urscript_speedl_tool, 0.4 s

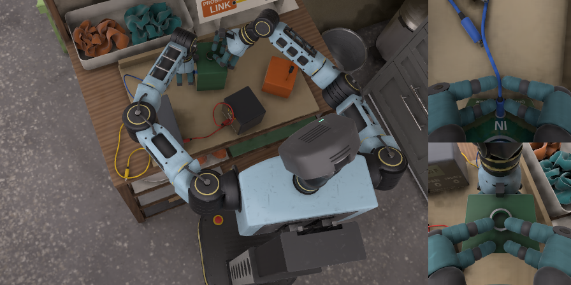R 89 1254 735, -62 78 -7, -12 -1 99, 11, tips 18 -14 109, 19 14 109, -19 13 110, -19 -13 109. L -14 1371 724, 1 100 0, -11 0 99, 3, tips 19 10 107, 19 -9 107, -19 -12 108, -19 13 108. Base. Camera 2285, 6 94 33, 100 -7 0

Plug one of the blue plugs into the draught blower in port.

speedl(in_tool([0.000, 0.000, 0.000, 0.00, 0.00, 0.00]), a=5) # right
rq_move(229) # right
set_thumb([0.000, 0.000, 0.000]) # right
set_index([0.000, 0.000, 0.000]) # right
set_middle([0.000, 0.000, 0.000]) # right
set_ring([0.000, 0.000, 0.000]) # right
speedl(in_tool([0.010, 0.003, 0.012, 0.00, 0.00, 0.00]), a=5) # left
rq_move(206) # left
set_thumb([0.000, 0.003, 0.002]) # left
set_index([0.000, -0.007, 0.002]) # left
set_middle([0.000, -0.008, 0.002]) # left
set_ring([0.000, 0.005, 0.002]) # left
set_base([0.000, 0.000, 0.000])
